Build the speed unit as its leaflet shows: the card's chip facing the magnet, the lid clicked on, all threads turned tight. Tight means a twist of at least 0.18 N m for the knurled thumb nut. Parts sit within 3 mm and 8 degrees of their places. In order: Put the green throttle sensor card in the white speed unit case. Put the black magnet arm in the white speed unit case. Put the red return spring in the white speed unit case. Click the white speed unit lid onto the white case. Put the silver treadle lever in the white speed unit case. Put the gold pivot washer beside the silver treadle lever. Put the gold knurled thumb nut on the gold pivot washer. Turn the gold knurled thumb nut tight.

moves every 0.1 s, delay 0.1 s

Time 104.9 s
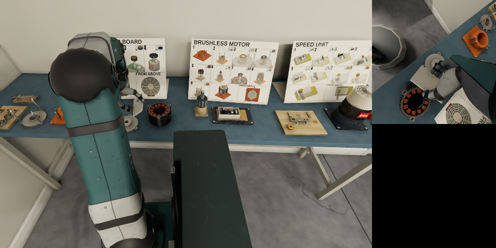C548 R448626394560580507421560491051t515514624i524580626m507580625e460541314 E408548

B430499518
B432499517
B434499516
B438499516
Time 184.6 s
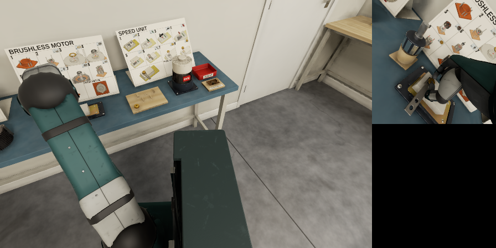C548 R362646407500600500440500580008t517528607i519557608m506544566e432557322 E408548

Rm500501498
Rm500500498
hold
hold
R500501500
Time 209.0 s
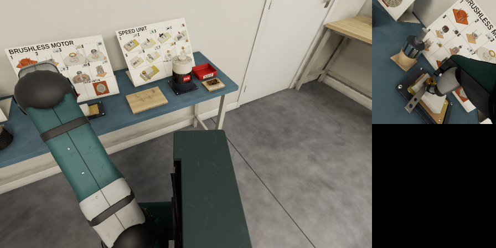C548 R362642405499600501439498579011t516529625i515566626m507545569e433555320 E408548

Rt493499500i507501500
Rt487503500i513497500
Rt485507500i515493500
Rt490508499i509492499
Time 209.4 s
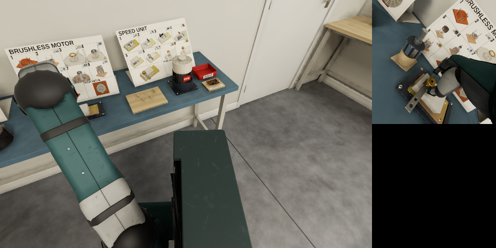C548 R362642405499600501439498579015t509526625i522568626m507545569e433555320 E408548

Rt500511499i501490498
Rt509514498i494486496
Rt513516497i492484495
Rt514510499i494489497
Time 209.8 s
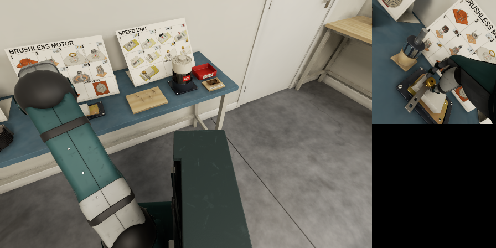C548 R362642405499600501439498579000t501536624i529558625m507545569e433555320 E408548

Ri494489496
Rt514510498i493489495
Rt514512496i493488494
Ri493487494
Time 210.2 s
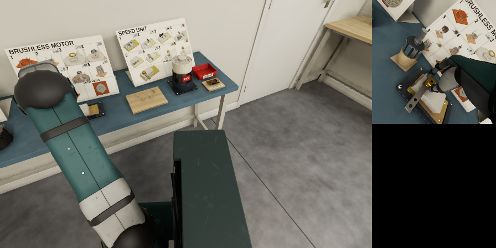C548 R362642405499600501439498579003t505534625i527559626m507545569e433555320 E408548

Rt513515494
Rt512516494i495485494
hold
Rt509518494
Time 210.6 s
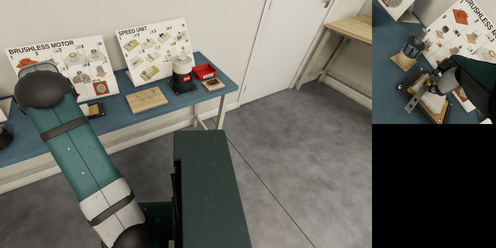C548 R362642405499600501439498579008t512530625i519563626m507545569e433555320 E408548

Rt502499500i499501500
Rt501496499i500504500
Rt500495500i500504500
Rt495497500i504502500
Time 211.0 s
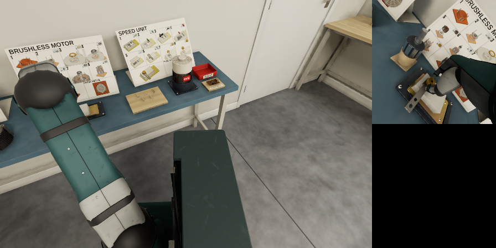C548 R362642405499600501439498579012t516528625i515566626m507545569e433555320 E408548

Rt488501500i510499500
Rt484506500i514495500
Rt486508500i512493500
Rt496510500i505491499
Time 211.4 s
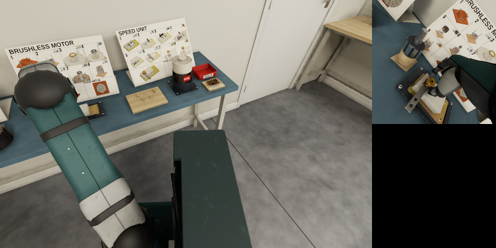C548 R362642405499600501439498579013t506527625i525566626m507545569e433555320 E408548

Rt506513498i496487497
Rt513516497i492484495
Rt514510498i493488496
Rt514509499i494489496
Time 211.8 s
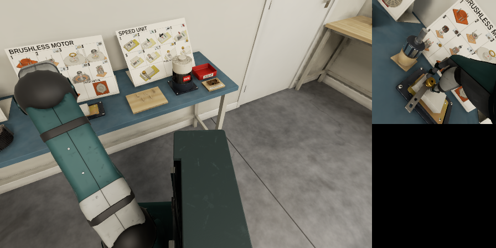C548 R362642405499600501439498579000t501537624i528558625m507545569e433555320 E408548

Rt514510498
Rt514511497i494488495
Rt514513495i494488494
Rt514514495i494487494
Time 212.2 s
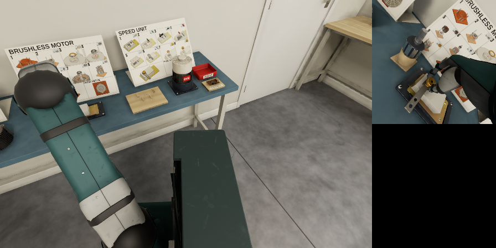C548 R362642405499600501439498579004t505533625i526560626m507545569e433555320 E408548

Rt513516494i495485494
Ri496484494
Rt510518494
Rt504500500i497501500
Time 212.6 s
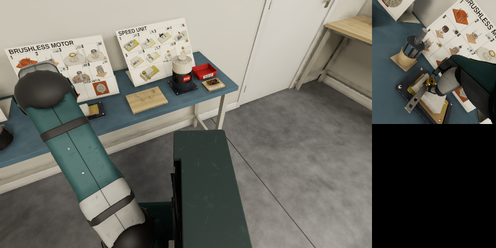C548 R362642405499600501439498579009t512530625i518563626m507545569e433555320 E408548

Rt502497500i498503500
Rt501495500i498505500
Rt498497499i502503499
Rt491499500i508500500
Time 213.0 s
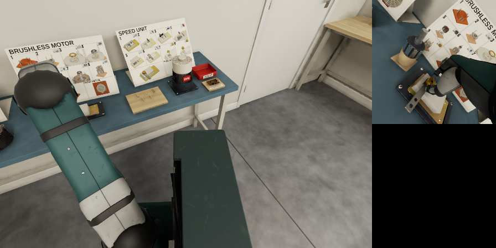C548 R362642405499600501439498579013t516527625i515567626m507545569e433555320 E408548

Rt485504500i513496500
Rt485507500i514493500
Rt492509499i508492499
Rt502512499i499489498
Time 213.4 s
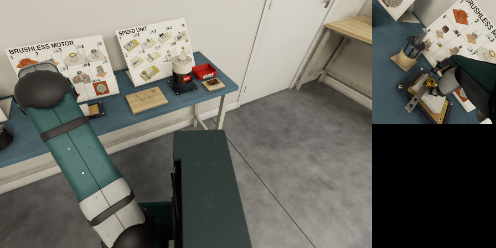C548 R362642405499600501439498579011t502529625i528565626m507545569e433555320 E408548

Rt511515498i493485496
Rt513515498i492485495
Rt514510499i494489496
Ri494489496
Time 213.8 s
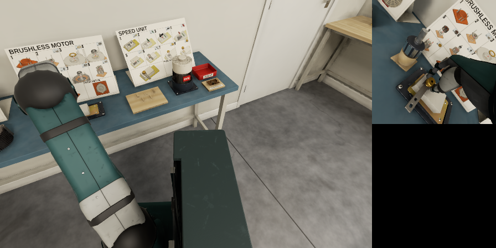C548 R362642405499600501439498579000t502536624i528558625m507545569e433555320 E408548

Rt514511497i494489495
Rt514512496i494488495
Rt514514495i494487494
Rt513515494i494486494
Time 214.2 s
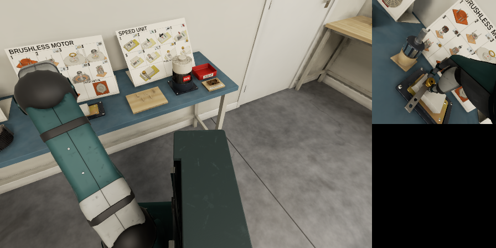C548 R362642405499600501439498579005t506533625i525561626m507545569e433555320 E408548

Rt512516494
Ri497484494
Rt509518494
Rt502498500i498502500
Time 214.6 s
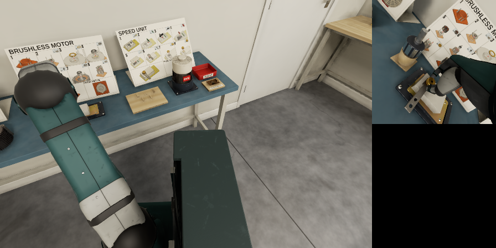C548 R362642405499600501439498579009t514530625i517564626m507545569e433555320 E408548

Rt501495500i499505500
Rt498495500i500504500
Rt494498500i506502500
R500500500t487502500i512498500
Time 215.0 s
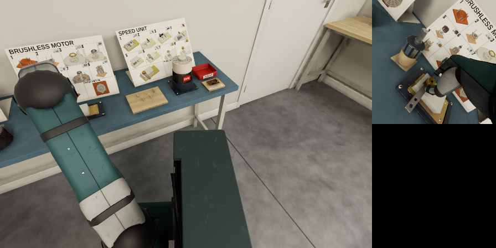C548 R362642405499600501439498579014t516527625i515568626m507545569e433555320 E408548

Rt485507500i515494500
Rt488508500i510492500
Rt498510499i503490499
R501500501t508514498i495487496
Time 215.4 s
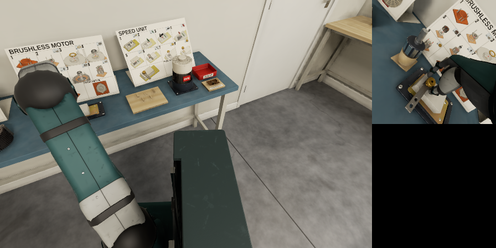C548 R362642405499600501439498579008t500531625i530563626m507545569e433555320 E408548

Rt513516497i492484495
R500500500t514509499i493489496
Rt514509499
Rt514510498i494488495
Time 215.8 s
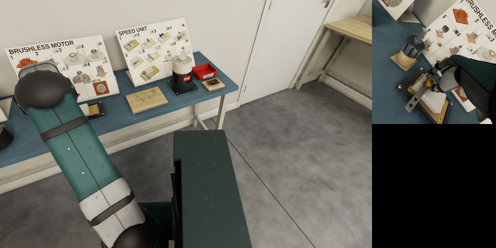C548 R363642405499600501439498579000t503536624i528558626m507545569e433555320 E408548

Rt513512496i494488494
Rt513513495i493487494
Rt513514495
R500500499t513516494i495485494
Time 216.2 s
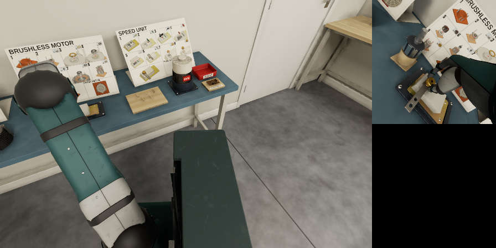C548 R362642405499600501439498579006t507532625i524562626m507545569e433555320 E408548

Ri497484494
hold
Rt503499500i497501500
Rt502496500i498504500
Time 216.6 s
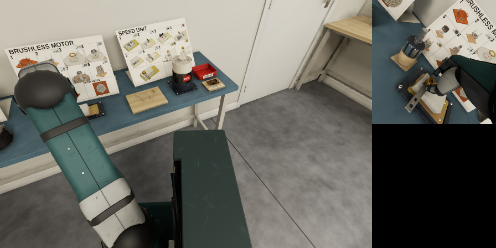C548 R362642405499600501439498579009t515530625i517564626m507545569e433555320 E408548

Rt501495500i498504500
Rt497497500i503502500
Rt489500500i509499500
R500500501t485505500i514495500
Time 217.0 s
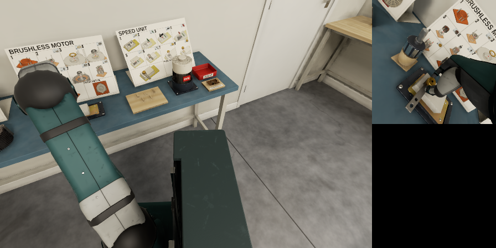C548 R362642405499600501439498579015t516526625i515568626m507545569e433555320 E408548

Rt485508499i513493499
Rt494509499i506492499
Rt504512499i498489498
Rt512515498i493485496
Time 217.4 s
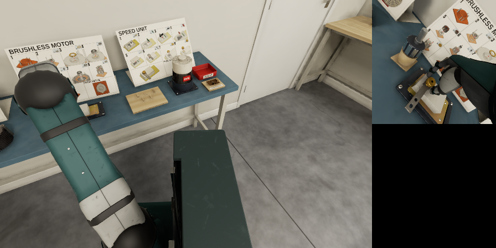C548 R362642405499600501439498579005t499533624i530561625m507545569e433555320 E408548

Rt515510499i493488496
hold
Rt514510498
Rt513512497i494488495
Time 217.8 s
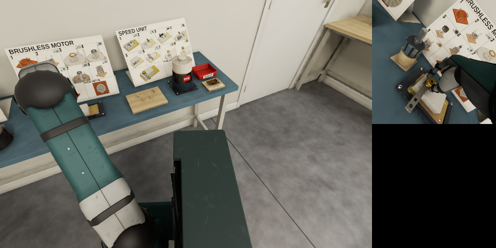C548 R362642405499600501439498579002t504534625i527558625m507545569e433555320 E408548

Rt513513496
R500500499t513514495i493487494
Rt513515494
Rt512516494i495485494
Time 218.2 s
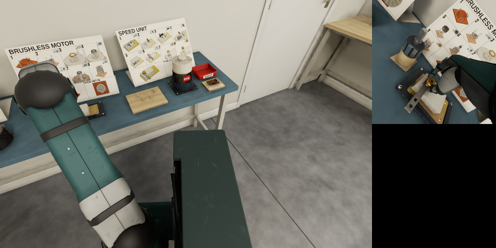C548 R362642405499600501439498579006t508532625i523562626m507545569e433555320 E408548

Rt511517494
Rt504500500i497500500
Rt502497500i498503500
Rt501495500i499505500
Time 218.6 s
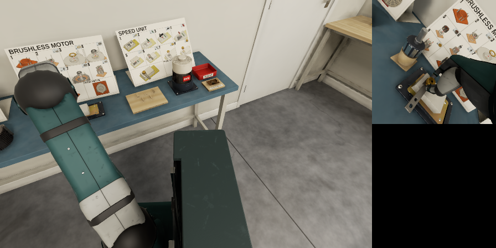C548 R362642405499600501439498579009t515530625i515564626m507545569e433555320 E408548

Rt499496499i501503499
Rt493499500i507501500
Rt487503500i513497500
Rt484507500i514493500
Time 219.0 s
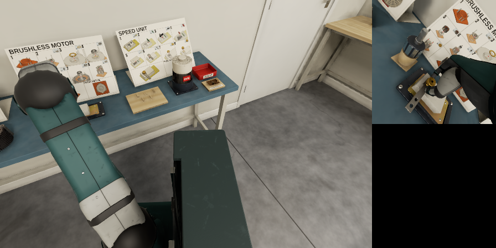C548 R362642405499600501439498579016t514525624i517568625m507545569e433555320 E408548

R500500501t490509500i509492500
Rt500511499i501490498
Rt509515498i494486496
Rt513516498i492484495
